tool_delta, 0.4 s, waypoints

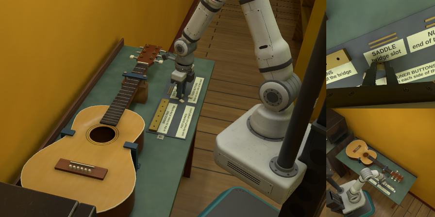R 120 926 1311, 0 100 0, 51 0 86, 19. Base. Camera 940, 3 61 79, 100 -5 0

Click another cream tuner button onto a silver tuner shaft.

R569571393500500485481 B500500500
